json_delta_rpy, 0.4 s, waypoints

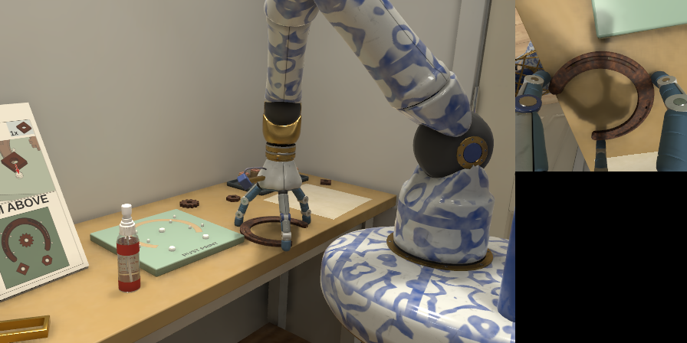R 381 -76 9, 0 0 -100, 61 -79 0, 142, tips 0 -85 144, 73 42 144, -73 42 144. Base. Camera -24 780 383, 45 -85 -26, -88 -48 3

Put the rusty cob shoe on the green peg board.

{"arm": {"position": {"x": -0.3, "y": 0.1, "z": -0.2}, "rotation": {"roll": 0.1, "pitch": 0.2, "yaw": -0.1}, "grip": 0.94, "thumb": {"thumb_x": 0.0, "thumb_y": 17.8, "thumb_z": 6.3}, "index": {"index_x": -19.3, "index_y": -11.2, "index_z": 7.2}, "middle": {"middle_x": 19.3, "middle_y": -11.2, "middle_z": 7.2}}, "base": {"forward": -0.1, "left": 0.1, "turn_left": 0.0}}
